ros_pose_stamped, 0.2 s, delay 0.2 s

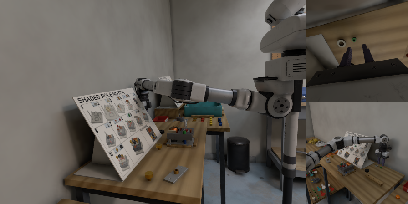R 858 -155 57, -1 0 -100, 1 -100 0, 32. Base. Camera 470 806 304, 32 -94 -13, -95 -31 -7
pose: {position: {x: 0.8583, y: -0.1551, z: 0.0569}, orientation: {x: 1.000, y: 0.003, z: -0.003, w: 0.000}}
gripper: {position: 0.0324}
base: {forward: 0.0000, left: 0.0000, turn_left: 0.000}

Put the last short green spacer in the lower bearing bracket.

pose: {position: {x: 0.8732, y: -0.1489, z: 0.0410}, orientation: {x: 1.000, y: 0.003, z: 0.001, w: 0.000}}
base: {forward: -0.0001, left: 0.0000, turn_left: 0.000}
